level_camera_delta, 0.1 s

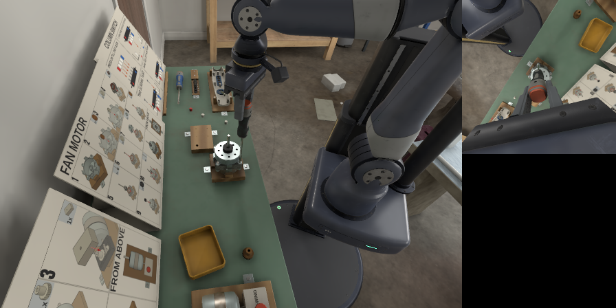R 49 392 493, 0 100 0, -49 0 -87, 30. Base. Camera 652, 4 75 67, 100 -5 0

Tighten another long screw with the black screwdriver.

R500502500500500500491 B500500500
